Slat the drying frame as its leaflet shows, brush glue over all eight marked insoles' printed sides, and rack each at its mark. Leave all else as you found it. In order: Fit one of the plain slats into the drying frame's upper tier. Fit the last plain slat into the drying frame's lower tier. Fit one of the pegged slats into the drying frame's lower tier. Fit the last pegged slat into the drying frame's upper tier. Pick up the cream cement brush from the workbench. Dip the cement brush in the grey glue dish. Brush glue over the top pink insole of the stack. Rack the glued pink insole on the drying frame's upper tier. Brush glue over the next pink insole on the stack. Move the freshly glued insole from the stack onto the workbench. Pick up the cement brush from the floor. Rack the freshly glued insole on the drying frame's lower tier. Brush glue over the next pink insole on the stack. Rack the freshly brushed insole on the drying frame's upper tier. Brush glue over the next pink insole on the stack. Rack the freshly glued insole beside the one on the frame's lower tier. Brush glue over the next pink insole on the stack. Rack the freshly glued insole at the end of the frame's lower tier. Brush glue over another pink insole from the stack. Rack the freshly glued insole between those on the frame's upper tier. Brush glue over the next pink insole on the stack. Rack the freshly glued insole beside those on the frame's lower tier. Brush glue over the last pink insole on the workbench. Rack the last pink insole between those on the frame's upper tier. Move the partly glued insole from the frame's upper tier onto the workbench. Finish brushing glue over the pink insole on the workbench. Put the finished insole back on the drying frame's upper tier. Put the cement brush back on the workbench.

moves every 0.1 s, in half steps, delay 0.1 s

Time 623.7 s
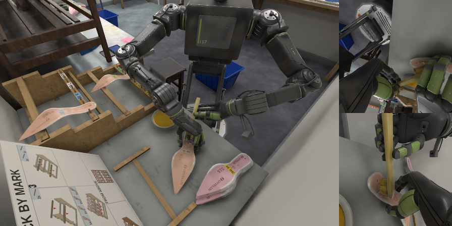C548 R515643335491591459598501480042t517516625i522573626m505573626r490540566l478539559e454595418 L526628363404521517474415454003t512462623i521445627m504442626r488442621l472435610e632604380

L518498555
L511494533
L504488511
L500474494
L498466487
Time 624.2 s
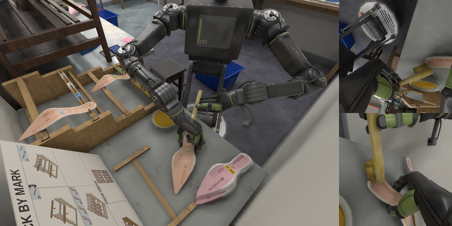C548 R515643335491591459598501480042t517516625i522573626m505573626r490540566l478539559e454595418 L528626369404521517474416453003t512461623i521444627m504442626r488443621l472435610e636604381

L498474493
hold
hold
hold
hold
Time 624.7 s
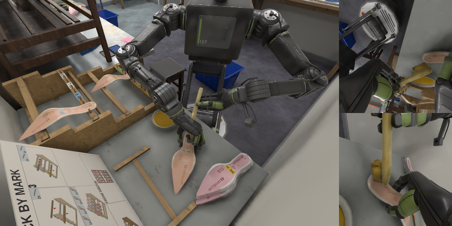C548 R515643335491591459598501480042t517516625i522573626m505573626r490540566l478539559e454595418 L528623368404521517474416453003t512461623i521444627m504442626r488443621l472435610e635602380

hold
hold
hold
hold
hold
